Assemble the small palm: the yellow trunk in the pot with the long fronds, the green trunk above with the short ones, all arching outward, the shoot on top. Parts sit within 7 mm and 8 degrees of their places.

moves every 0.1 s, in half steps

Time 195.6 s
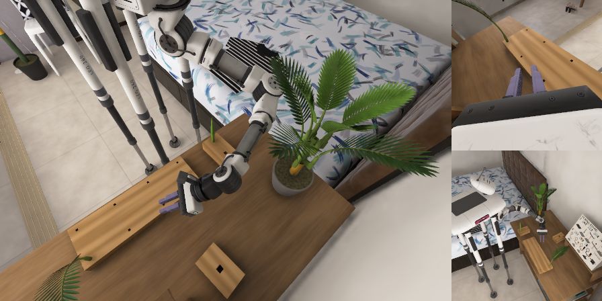C558 R447660293414547482480500598019e537627389

R408524428501520495500e441500377
R408522428500520493500e430496379
R408520428500520493500e421494382
R411520429498522492500e412486387
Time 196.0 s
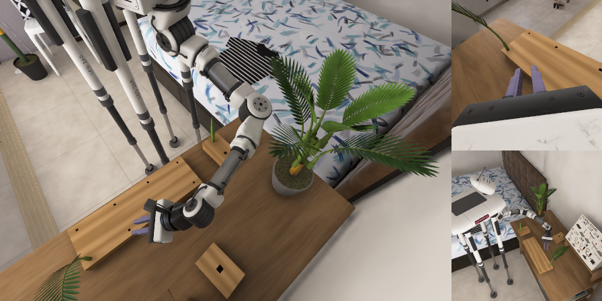C558 R428665279414551496495499600019e524626364

R410518427498522492500
R412518426499522491500
R413518428499520491500e374478404
R422514436498518492500
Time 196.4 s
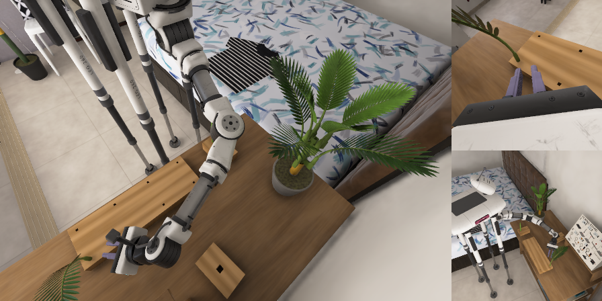C558 R410669265418556509511500599019e501623343

R441510453498514492500
R464506470500508496500
R486502483499504498500
R496500493
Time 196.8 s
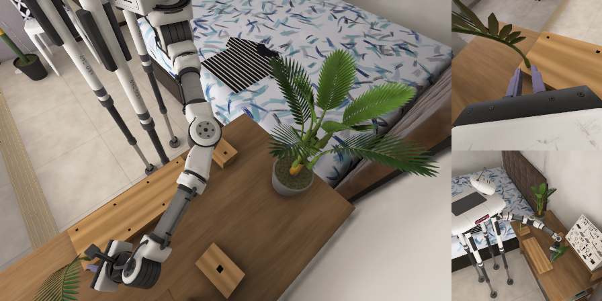C558 R403670259420558514517500599019e484621335

hold
hold
R492508502
R482516505
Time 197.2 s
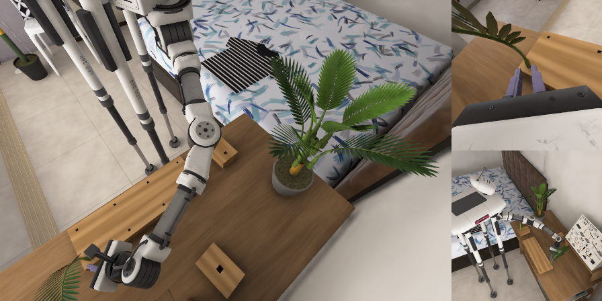C558 R402671260420558513517500599019e484621335

R470526508501498497500
R463530507
R463528507
R472522504
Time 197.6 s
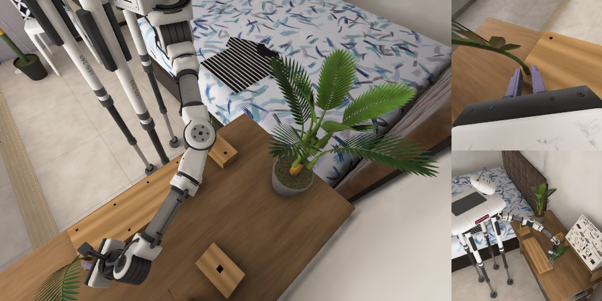C558 R396676261420559513516500599019e480624335

R487512501
R494504501
hold
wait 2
R500500500500500500481
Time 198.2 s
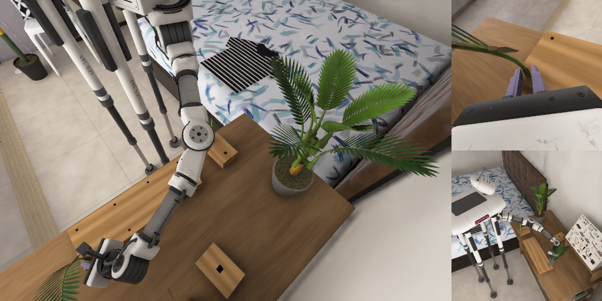C558 R394677261420559513516500599019e479625335

hold
hold
hold
hold
hold
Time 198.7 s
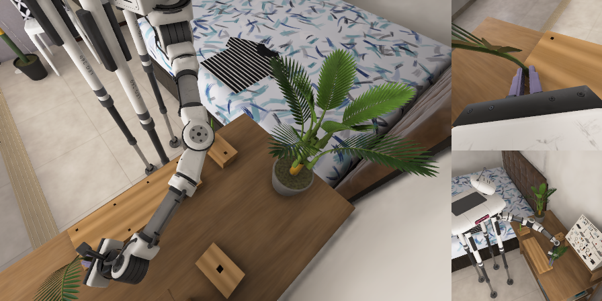C558 R394677261420559513516500599011e479625335

R500492500
R502476499e511484499
R502458499e516476496
R504448500e520476498
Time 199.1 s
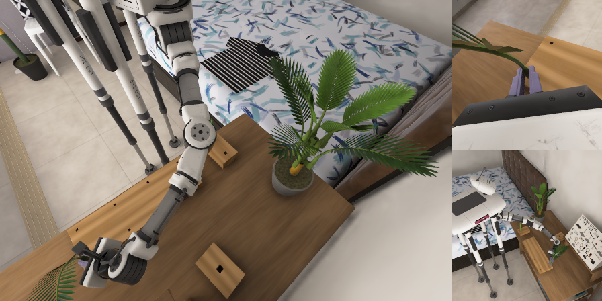C558 R395671261420559513516500599011e481622334

R512454509499498503500e537482504
R525468520500496504500
R544480537502492508500
R565486553503488510500
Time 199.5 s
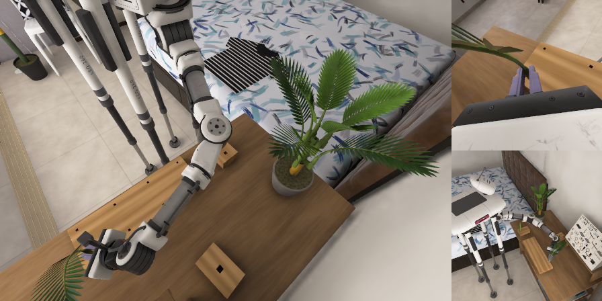C558 R401665266418556510511500599011e492621338

R582486566502486512500e622524576
R587486572501484513500e621524590
R588486574501484513500e610526600
R588486574502482512500e597530608
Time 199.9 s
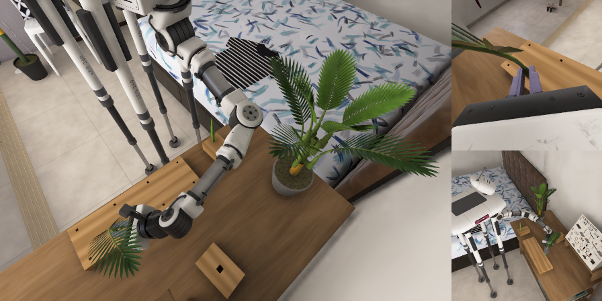C558 R416663279413550501501500600011e515626355

R588488574502482512500e586528614
R590488573502480512500e577524622
R590490573501480513500e566524628
R592488572500478512500e555522637
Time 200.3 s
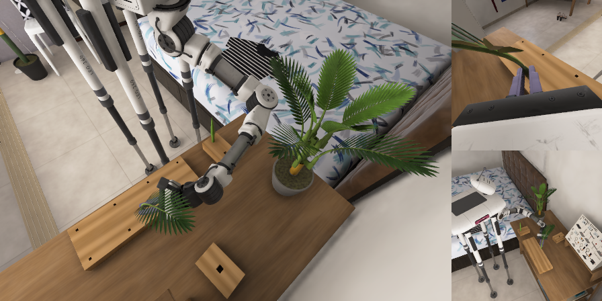C558 R434660293410542489487498599011e531631379

R592488572500476512500e544520641
R592488572501474511500e532516645
R593488569501472511500e523512648
R594486568501470509500e510508651
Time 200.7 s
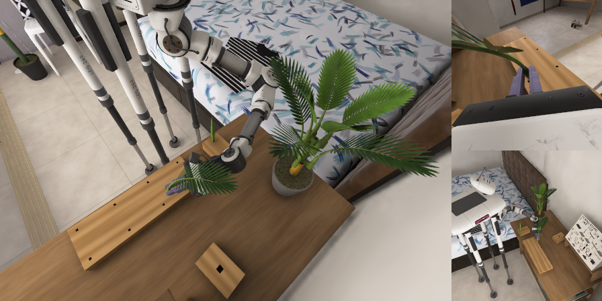C558 R455657309411534469466497594011e539634409

R596486567500466507500e496504654
R595484565500464507500e484498652
R597482564500464507500e473494647
R599480563499464505500e465490640
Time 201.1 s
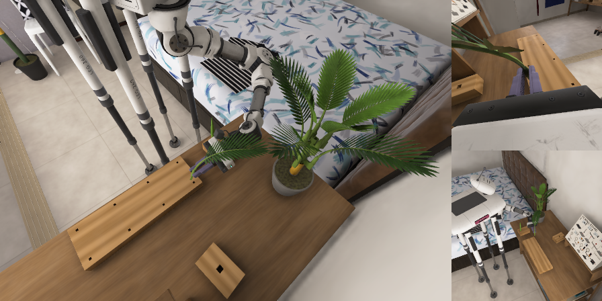C558 R471654320419530450447495584011e536634439

R600480562500462504500e455486632
R601478560500462504500e449482621
R603474556502464503500e448480606
R605472555501466502500e447478593
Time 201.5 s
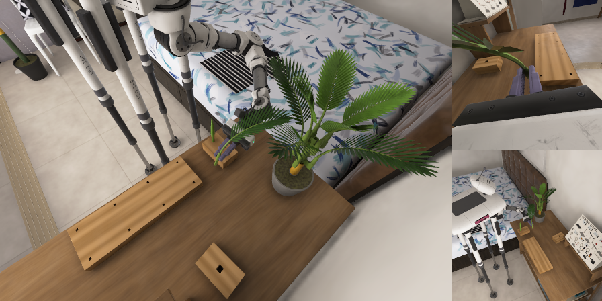C558 R492650332434528431427493568011e526631464

R606470552501468502500e451476576
R606470552501470502500e454476565
R608468549503472501500
R610466543504474500500
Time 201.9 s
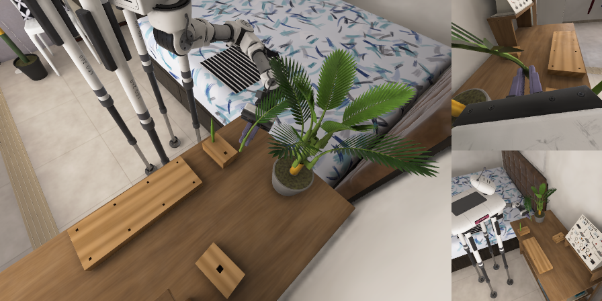C558 R513644343450528418414492550011e517626478

R610464536504476500500e488468528
R614462529506478499500e503460517
R614460518508478498500e517456502
R613460504511480499500e531450489
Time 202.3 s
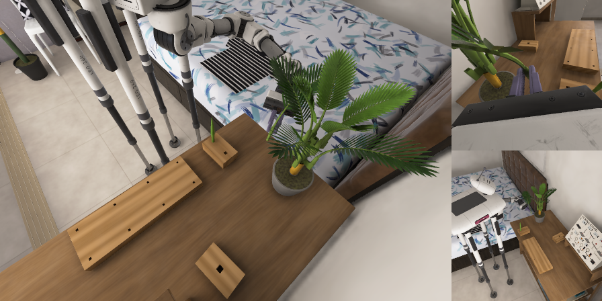C558 R539635349465533413406490534011e517619481

R610460488512482498500e545442474
R609460472514486497500e559430457
R600462457516488496500e564428443
R589464442519490496500e564428431
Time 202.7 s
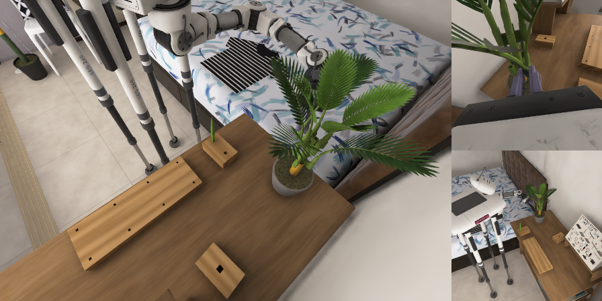C558 R560627342474543414404489524011e528606474

R569472440516492496500e555434431
R547480450512496498500
R525490467508498498500
R510494485
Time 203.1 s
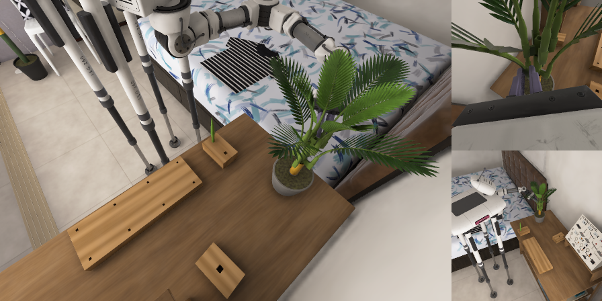C558 R568623334476550417403489521011e536596462

hold
hold
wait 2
R500500500
R499500498
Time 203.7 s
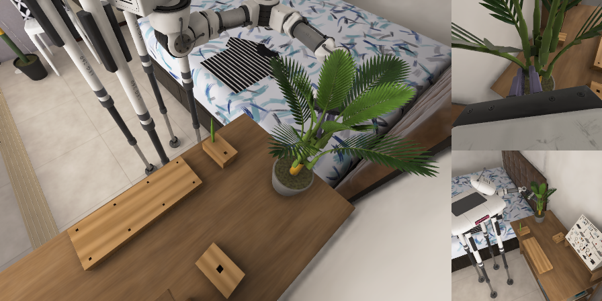C558 R569623333477550417403489521011e537596461

R497500495
R492500491
R492500491
R492500491
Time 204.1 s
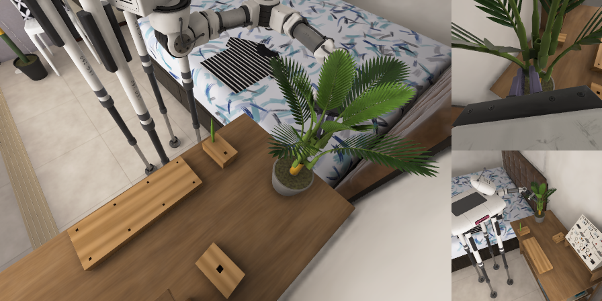C558 R567623332477550417403489521011e537595461

R493502492
R494506494
R496510498
R500512500
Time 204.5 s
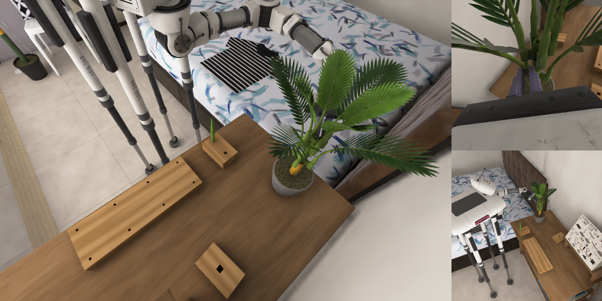C558 R566625331477550417403489521011e537596460

R500512500499500498500
R500510500501500495500
R496510498505500493500
R496508498508500491500e503468494
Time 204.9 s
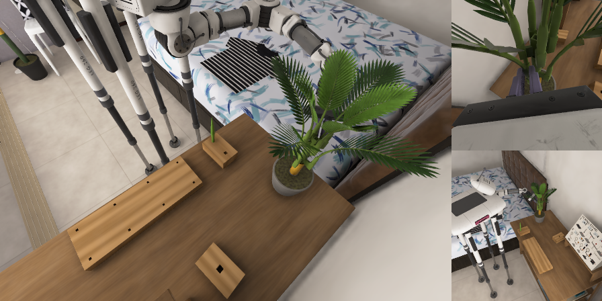C558 R566626331478552417402492521011e537596460

R496510498510500490500
R496514498508500491500
R496516498505500493500
R498514497504500495500
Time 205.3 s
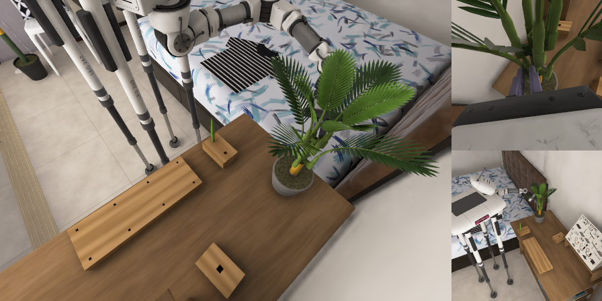C558 R565628330482557420402497520011e537591460

R499514498505500497500
R499514498505500497500
R499514498502500496500
R499510498
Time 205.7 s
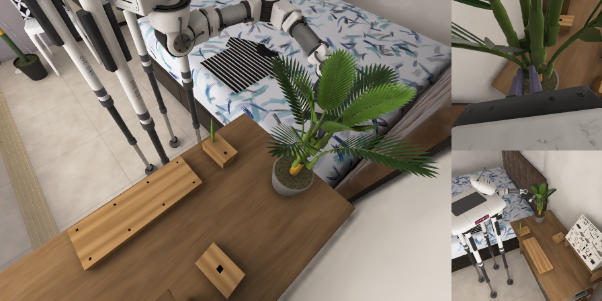C558 R565632330483560422402499520011e538590459

R500506500501500497500
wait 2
R499504498500500500510
R499504498500500500508
hold
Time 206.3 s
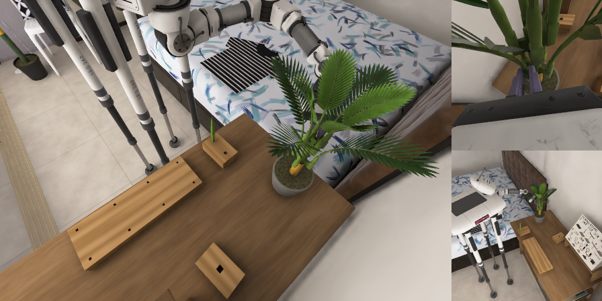C558 R565632330484560422402500520011e538590459

hold
hold
hold
R501498502
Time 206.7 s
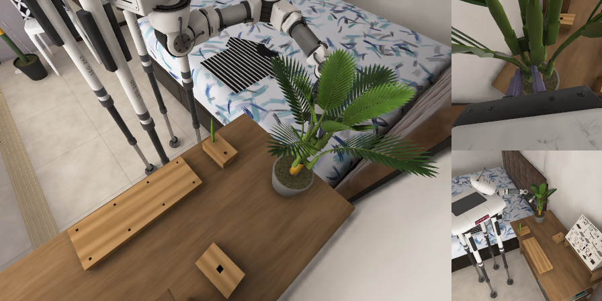C558 R565632330484560422402500520019e538590459

R503492510
R505484520e492488514
R505474534
R503468542500502500500
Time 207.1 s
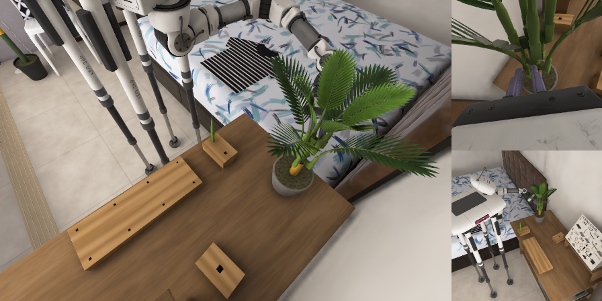C558 R566629335484560422402500520019e536588462

R493474543503506501500
R473484541506512499500
R447492544510522497500e481484527
R422496554511530496500e477478529
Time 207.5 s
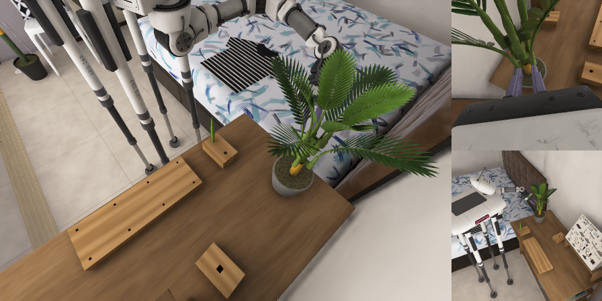C558 R561626342479563426404500528019e532587468

R410496561515536494500e476480530
R404496562515538494500e474480531
R404496562517540493500e477480525
R403496560516540491500e479476519
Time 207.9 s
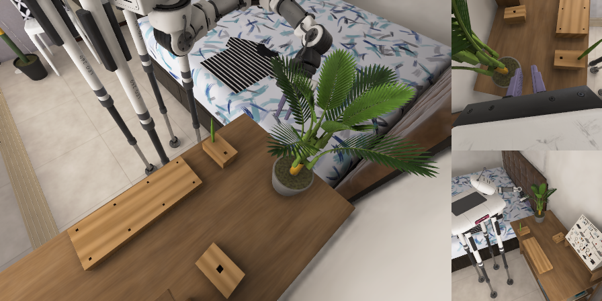C558 R540625356463573442416500554019e527582474

R406498556515540489500e479474516
R408496553515540489500e481472515
R412494548514540488500e484474509
R416494543514540488500e489472504
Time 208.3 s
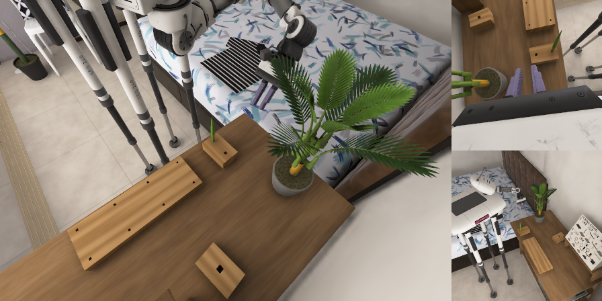C558 R525624366457580458431501572019e523577477

R421494539513538486500e492472498
R427494533511538487500e498474492
R434496526510538485500e504476486
R441498518508540486500e511478480
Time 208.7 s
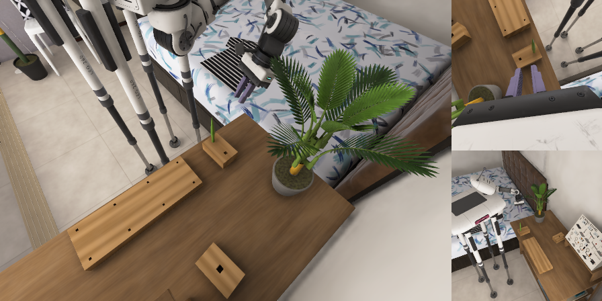C558 R508623373457588478455500589019e522572477

R448500514505540485500e514480476
R453502511505540485500e518482471
R460502507504540486500e522486466
R463504503505540488500e526488465
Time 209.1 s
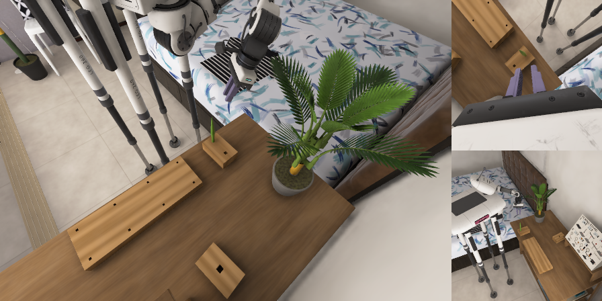C558 R499623375462592493482501598019e525568471

R468506500503540489500e527492459
R473510497500540488500e526494457
R476512495499540489500e526496457
R480512493499540491500e527498455
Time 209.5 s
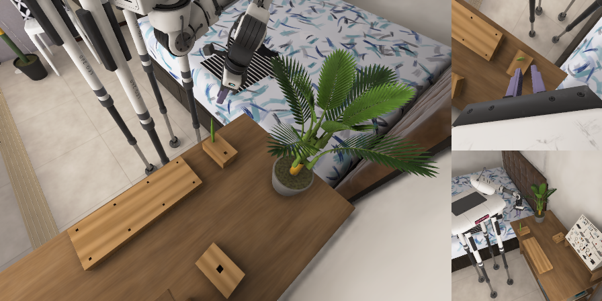C558 R494625374469595503510500600019e531567463

R483514491498542492500e526500453
R484514488499542494500
R487516485499542494500
R490518483497542495500
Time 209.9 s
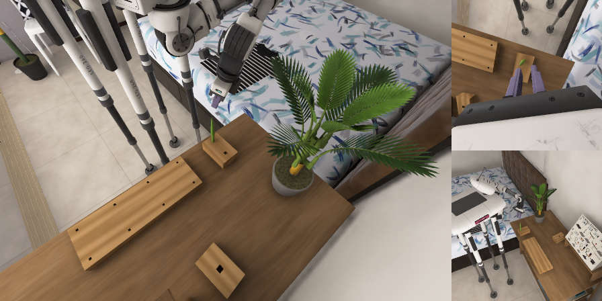C558 R491627372474596509535500594019e536567453

R494520481497542495500e525508447
R494520478498540497500e521504444
R498520476499540498500e520508442
R501520474497540499500e519518445
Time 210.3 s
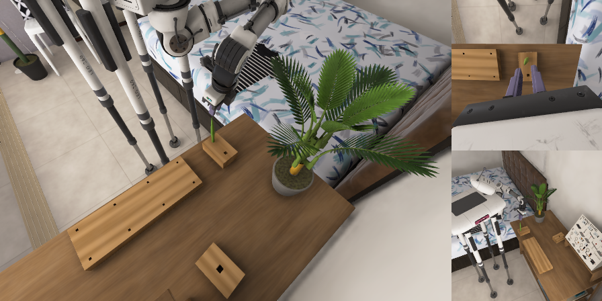C558 R490632367481597515563500578019e541569441

R500518477498534501500e517516453
R501514481500524500500
R501510490500514500500
hold
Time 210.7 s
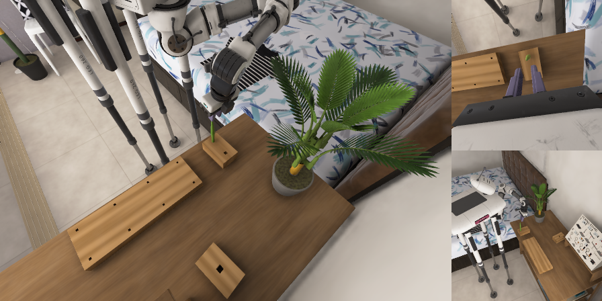C558 R491635364483597518574501567019e544571434

hold
hold
hold
R498516504
R495534507502498499500
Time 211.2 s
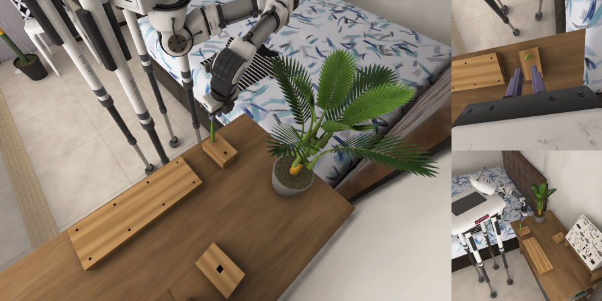C558 R490635364483597518574501567019e544572434

R493554511e504520495
R491564512e505522497
R489570513e506528499
R488568511e507528496
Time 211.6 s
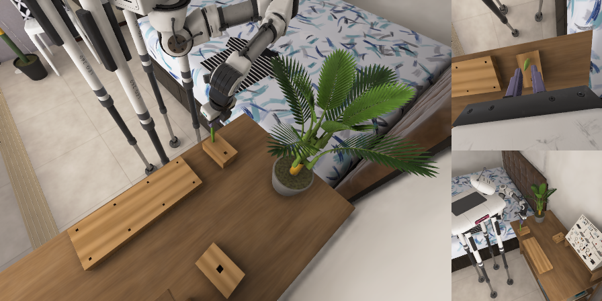C558 R489648367483597518574500568019e545577433

R490560510
R493546508
R494526506
R498510504
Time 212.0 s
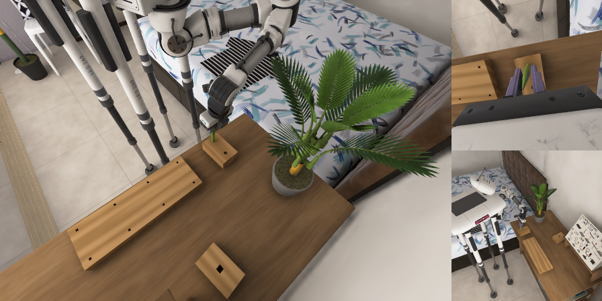C558 R487657368483597518574500568019e546582432

hold
hold
hold
R500500500500500500481
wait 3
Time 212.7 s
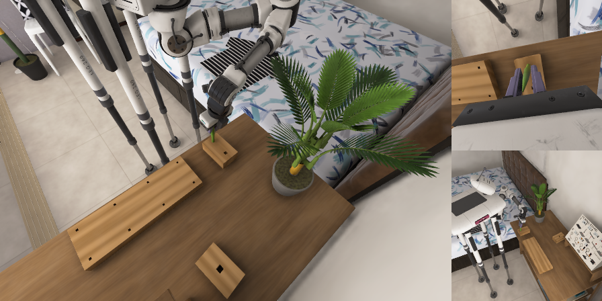C558 R487657369483597518574500567015e546582432

hold
hold
R500490500
R500476500
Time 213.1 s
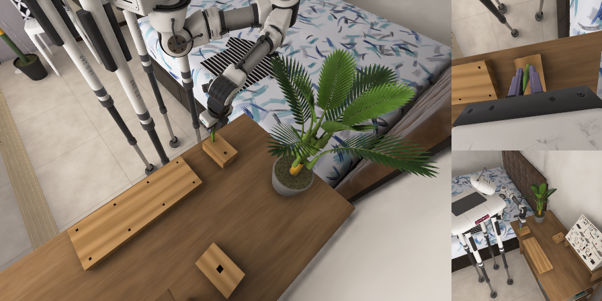C558 R487657369483597518574500567013e546581432

R501458497
R499444498e493470504
R499428491498500497500e492458502
R501412481493502492500e489450497
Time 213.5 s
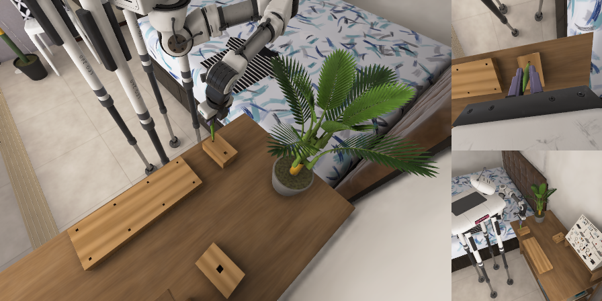C558 R487646368484597518574500567013e545576434

R503400468487502489500e486446496
R505392460483504487500e484444493
R506390455482502485500e482442489
R507390452484502484500e491464473
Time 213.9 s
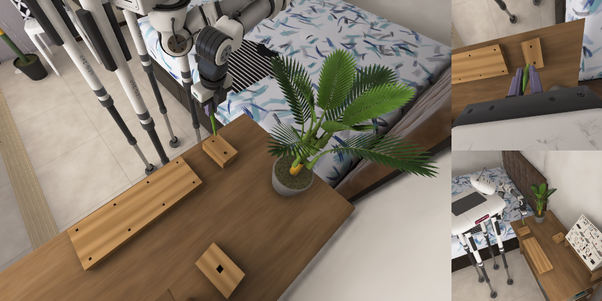C558 R488622359495600506575500566013e542565432

R509390451482502485500e497482467
R512392449482502485500e494474469
R517392449481500483500e483456475
R518390446481500483500e478446478
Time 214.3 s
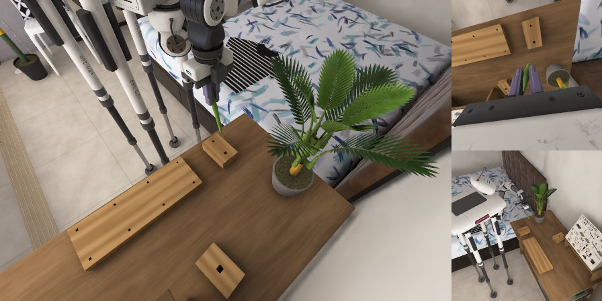C558 R491601349506600494575500566013e540558427

R519392445481500483500e476448479
R524394445481498483500e486466467
R531396445481494483500e492480458
R537396444482492485500e487474461
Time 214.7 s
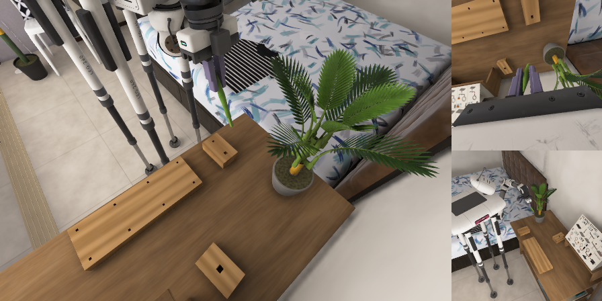C558 R495582340516597483574500567013e537551421

R546400444485488486500e475460473
R553406444487484485500e469454478
R562412444488480486500e472460475
R572420445490476487500e485480458
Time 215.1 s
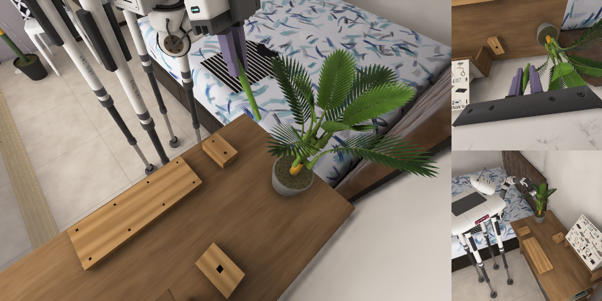C558 R506560327528593476566500575013e532543415

R584434450493470492500e488486454
R593450454498464497500e489490453
R594468462500462500500e490494458
R585486472503460505500e495502459
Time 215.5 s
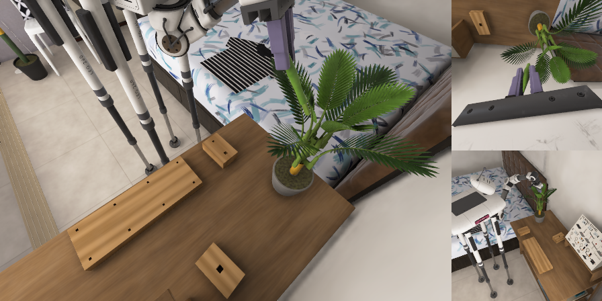C558 R522551319534592481548500587013e529541406

R576504484505460509500
R567516492505462513500
R557524499504464516500e500506484
R550528503504464519500e499504491
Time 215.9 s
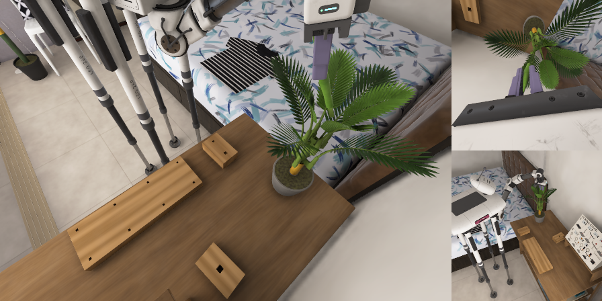C558 R537554317528596495521500598013e529542400

R545530506504462519500e500502496
R539532508502464520500e505508497
R535534510500464521500e511514499
R534536511499466522500e515520503
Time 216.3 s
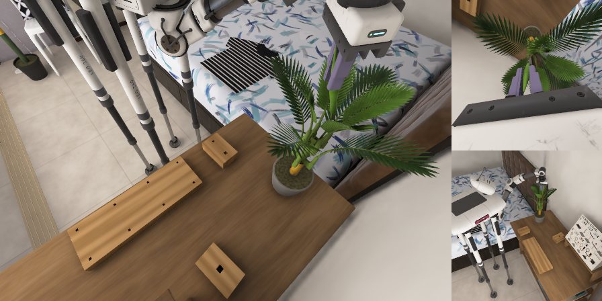C558 R545561319515599501495500600013e530543399

R532538512499464522500
R530538513496466521500
R529540514496466521500
R529538514494466522500
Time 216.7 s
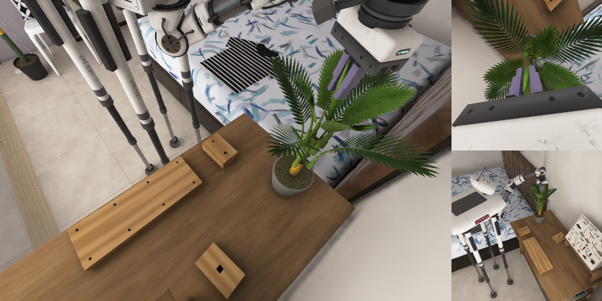C558 R551568322500600500471500596013e534549401

R526540513494464522500
R524540514491464521500e521530532
R523540512490466519500e519530537
R523538512488468519500e520532539
